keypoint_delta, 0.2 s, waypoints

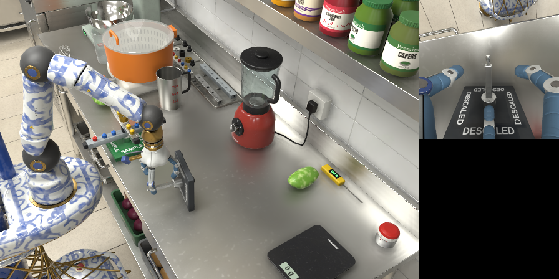R -147 994 954, 2 100 1, 18 -1 98, 85, tips 0 -51 147, 44 26 147, -44 25 147. Base. Camera 1107, 1 65 76, 100 -2 0

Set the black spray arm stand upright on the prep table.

R490503495526502530516493488t500512500i490494500m510494500 B500500500
